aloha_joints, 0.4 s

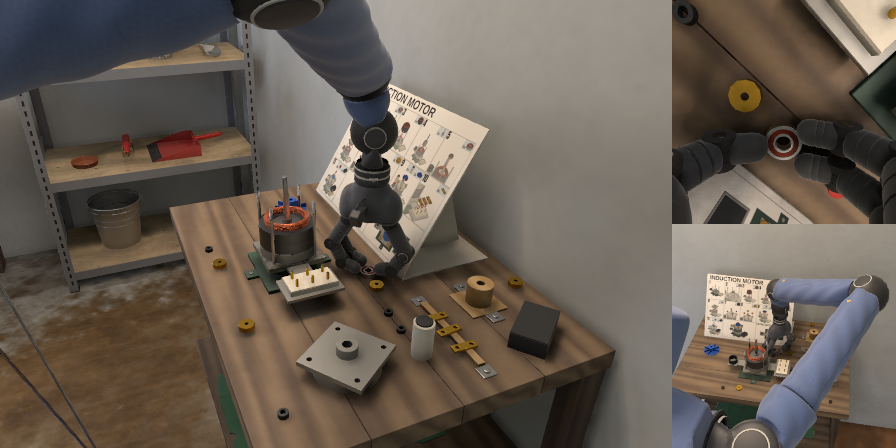R joints 110 25 -123 98 -63 14 25, 797 -124 10, -1 0 -100, -72 70 0, 21, tips 0 -24 159, 15 19 160, -15 20 161. Torso joints 626. Base. Camera 481 -882 542, 28 84 -47, 95 -31 0
[1.913, 0.436, -2.154, 1.709, -1.108, 0.248, 0.438, 0.14, 0.000, -0.024, 0.159, 0.015, 0.019, 0.160, -0.015, 0.020, 0.161, 0.626, 0.000, 0.000, 0.000]

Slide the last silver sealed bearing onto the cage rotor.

[1.922, 0.438, -2.149, 1.711, -1.116, 0.255, 0.438, 0.04, 0.000, -0.019, 0.157, 0.015, 0.016, 0.159, -0.015, 0.014, 0.159, 0.626, 0.000, 0.000, 0.000]
